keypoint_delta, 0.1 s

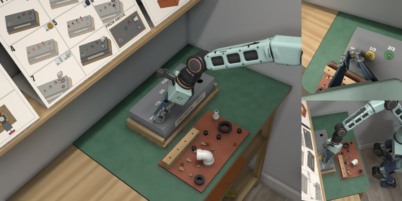R -62 949 852, -53 85 3, 4 -1 100, 17. Base. Camera 1871, -7 71 70, 100 10 0

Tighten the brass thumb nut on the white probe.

R500500507503499486497500486 B500500500
